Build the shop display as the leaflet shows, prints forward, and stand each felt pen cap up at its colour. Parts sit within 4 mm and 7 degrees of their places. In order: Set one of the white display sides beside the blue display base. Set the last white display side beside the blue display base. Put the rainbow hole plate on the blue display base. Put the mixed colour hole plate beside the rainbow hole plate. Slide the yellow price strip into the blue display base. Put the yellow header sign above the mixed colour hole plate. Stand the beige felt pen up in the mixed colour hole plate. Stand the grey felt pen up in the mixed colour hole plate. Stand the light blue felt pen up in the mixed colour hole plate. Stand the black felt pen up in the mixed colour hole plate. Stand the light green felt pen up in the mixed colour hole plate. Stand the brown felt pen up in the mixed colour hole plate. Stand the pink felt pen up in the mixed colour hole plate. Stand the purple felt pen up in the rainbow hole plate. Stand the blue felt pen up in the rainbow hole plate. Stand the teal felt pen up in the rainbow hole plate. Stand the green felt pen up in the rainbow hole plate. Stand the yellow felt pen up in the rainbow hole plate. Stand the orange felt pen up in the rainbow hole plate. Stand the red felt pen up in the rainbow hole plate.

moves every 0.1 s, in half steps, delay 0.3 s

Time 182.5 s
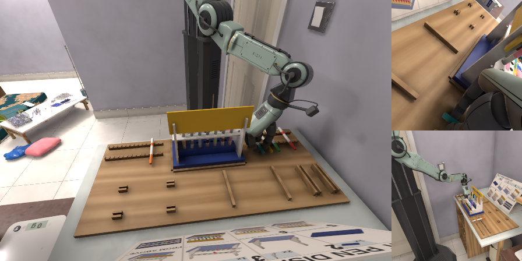C538 R554613370526596507405527484000t520544649i522570650m508552590r487549579e514522436

R500484500t501507498i501494498m500500496r500500496
R500476500m500500496r500500497
R500474500m500500496r500500497
R498480501m500500496r500500497
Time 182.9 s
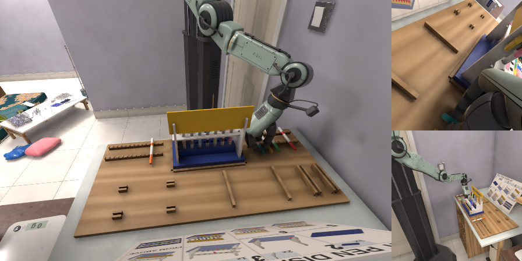C538 R554612370526596507405527484000t520544649i522569650m508552586r487549576e513523436

hold
Rm500500497r500501497
hold
Rm500501498r500501498
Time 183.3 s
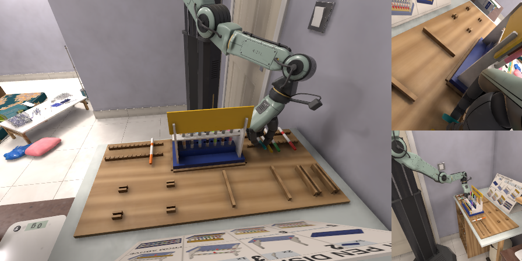C538 R554607370526596507405527484000t520544649i522569650m508552581r487549572e512525438

R500498504503496501500
R499496509504490505500
R499492515508482510500
R499488520513474512500
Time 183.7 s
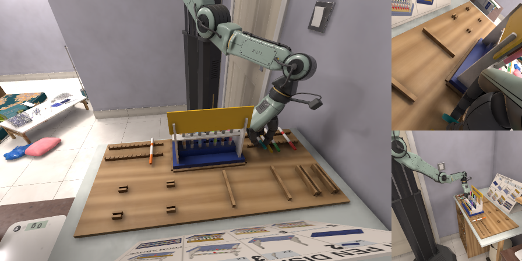C538 R554607370526596508405527484000t520544649i522569650m508553579r487550569e512525437

R495486521514470514500
R493486520515468516500
R493486520517468517500
R490484519516468515500
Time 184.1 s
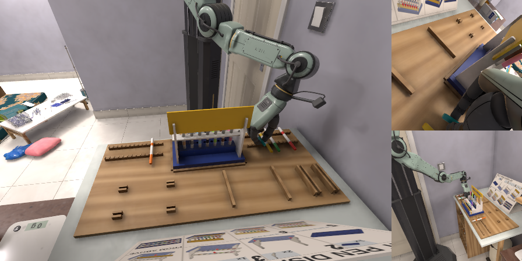C538 R553605374517597518407522471000t520544649i522569650m508553578r487550569e514523438

R489484515516470515500
R489484515516470515500
R488482513519468516500
R483486513519468516500
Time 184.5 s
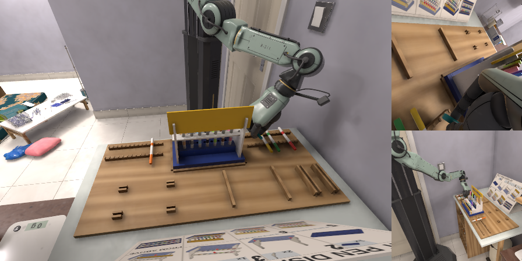C538 R551602378499595532414516451000t520544649i522569650m508553578r487550569e517522438

R483486511518470514500
R485486510518470514500
R484484508519470516500
R482486509519470516500
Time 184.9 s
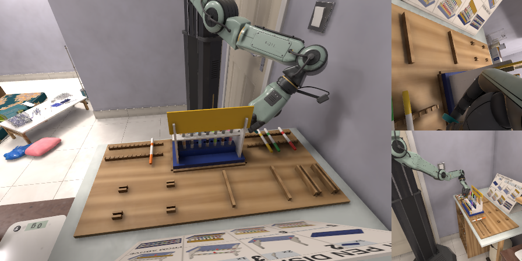C538 R547598382479588542426514434000t520544649i522569650m508553578r487550569e519520439

R482486509518470514500
R482488509519472516500
R482488509519472516500
R482490509519472516500
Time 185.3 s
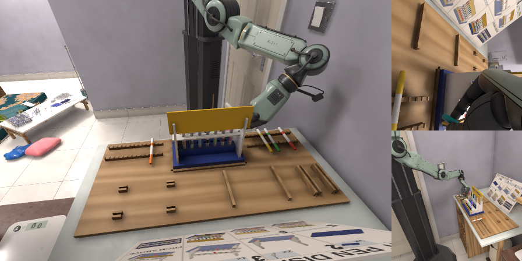C538 R542595384459578547442517421000t520544649i522569650m508553578r487550569e520520440

R481490507519472516500
R481490507522472517500
R481492507522472517500
R483492506521472516500
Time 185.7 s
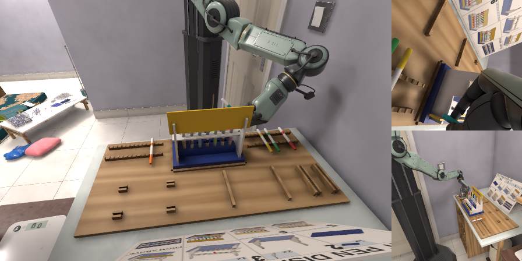C538 R537591386438563546459524412000t520544649i522569650m508553578r487550569e520521442

R481492507521472516500
R481492505522474517500
R479494506522474519500
R481492505522474519500
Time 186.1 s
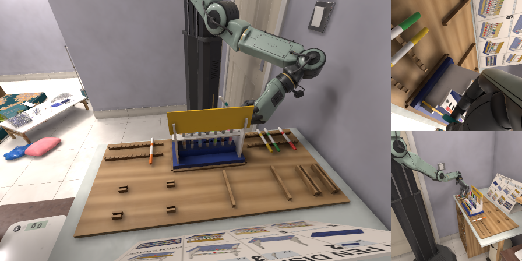C538 R533589386423549541473533410000t520544649i522569650m508553578r487550569e519524444

R481494505522474519500
R479494506522476519500
R476492505522476519500
R476492505522476519500
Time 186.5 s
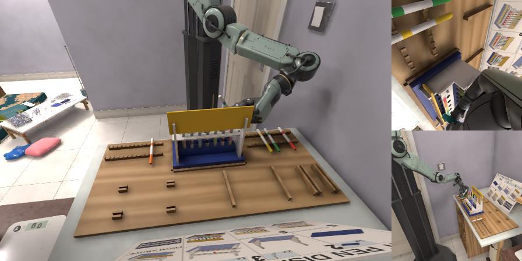C538 R528587387410531531485546412000t520544648i522569650m508553578r487550569e518527447

R477492507524476519500
R477492507525478520500
R474490506523480521500
R474490506524480523500
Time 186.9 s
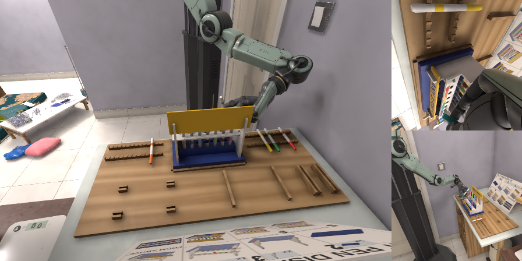C538 R522584388402513517494559420000t520544648i522569650m508553578r487550569e514533452

R473490508526480522500
R473490508526480522500
R473488508526480522500
R473488508526482522500
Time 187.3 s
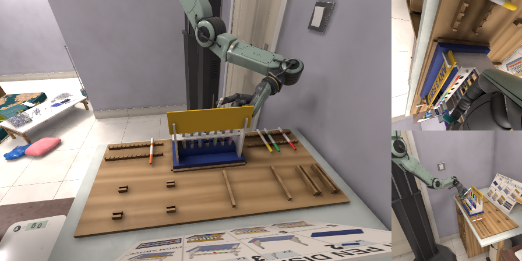C538 R517581388400495502495572431000t520544648i522569650m508553578r487550569e509538457

R473488508525484525500
R473486508525484525500
R476486509526486524500
R476486509526486524500
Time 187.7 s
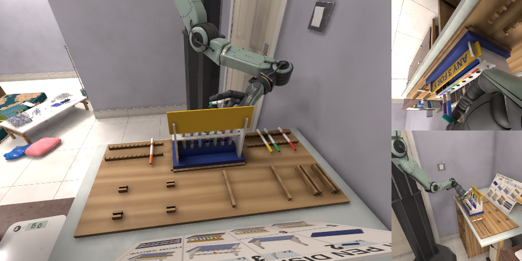C538 R510578389404478483490584447000t520544648i522569650m508553578r487550569e503544462

R478488509523488521500
R482492505517492517500
R490494502511496511500
R496498501
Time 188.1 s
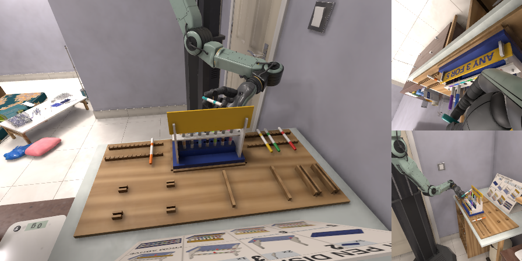C538 R506574390411468469481590461000t520544648i522569650m508553578r487550569e497548467

R500500500501500502500
R500500500t502507498i500496499m500500499r500501500
hold
hold
